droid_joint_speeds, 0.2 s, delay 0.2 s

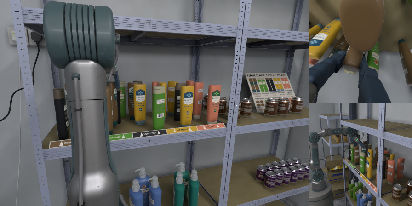R joints 0 -5 95 -15 49 23, 573 -52 1227, 64 -20 -74, 30 96 -1, 38. Torso joints 43. Base. Camera -301 -26 1333, 93 -29 -22, -29 -96 1

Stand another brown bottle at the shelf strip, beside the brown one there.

[-0.02, 0.03, -0.03, -0.52, 0.28, 0.85, 0.68, 0.000, 0.000, 0.000, 0.00]
